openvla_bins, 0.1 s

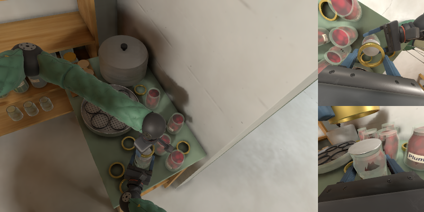R -70 233 954, 21 -70 69, 96 29 1, 77. L -54 176 856, -16 53 83, -72 51 -47, 71. Base. Camera 1811, 16 -53 -83

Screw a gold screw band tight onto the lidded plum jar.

128 128 128 128 128 128 157 127 129 129 128 128 128 141 128 128 128
